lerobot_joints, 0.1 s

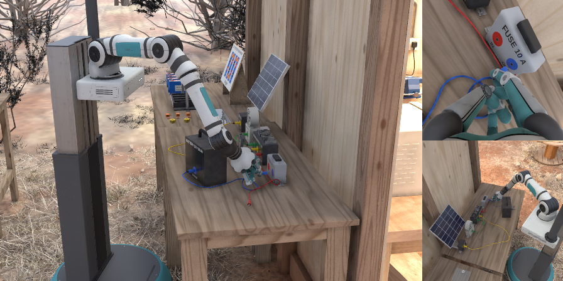R joints 28 76 71 73 45 -25, 726 -164 45, 51 49 -71, 52 -83 -20, 30, tips 0 32 90, 8 -7 149, 3 10 150, -16 22 108, 18 6 106. Torso joints 872. Base. Camera 886 -2178 897, -16 93 -33, 99 17 -1
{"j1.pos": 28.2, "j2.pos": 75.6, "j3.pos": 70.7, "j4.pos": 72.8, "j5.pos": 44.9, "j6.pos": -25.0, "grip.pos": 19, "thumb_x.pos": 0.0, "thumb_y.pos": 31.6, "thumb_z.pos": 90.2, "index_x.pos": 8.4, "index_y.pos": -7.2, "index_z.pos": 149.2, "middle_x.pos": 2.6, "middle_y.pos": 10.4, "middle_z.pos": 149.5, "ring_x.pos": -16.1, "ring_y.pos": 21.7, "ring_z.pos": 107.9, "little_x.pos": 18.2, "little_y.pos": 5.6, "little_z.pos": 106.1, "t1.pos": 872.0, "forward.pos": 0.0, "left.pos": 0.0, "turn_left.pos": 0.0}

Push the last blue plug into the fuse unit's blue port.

{"j1.pos": 28.0, "j2.pos": 75.7, "j3.pos": 70.5, "j4.pos": 72.7, "j5.pos": 44.9, "j6.pos": -24.8, "grip.pos": 10, "thumb_x.pos": 0.0, "thumb_y.pos": 27.9, "thumb_z.pos": 100.7, "index_x.pos": 6.3, "index_y.pos": -2.3, "index_z.pos": 147.8, "middle_x.pos": 2.9, "middle_y.pos": 5.4, "middle_z.pos": 147.6, "ring_x.pos": -16.1, "ring_y.pos": 21.8, "ring_z.pos": 107.9, "little_x.pos": 23.4, "little_y.pos": 7.9, "little_z.pos": 91.2, "t1.pos": 872.0, "forward.pos": 0.0, "left.pos": 0.0, "turn_left.pos": 0.0}
